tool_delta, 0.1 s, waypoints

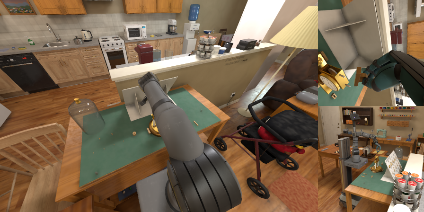R 0 369 475, 48 85 22, -41 0 91, 1, tips 12 30 104, 20 45 106, 6 42 104. Base. Camera 659, 0 68 73, 100 0 0

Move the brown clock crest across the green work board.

R512505484500499499499t501506498i499496498m500500500 B500501500
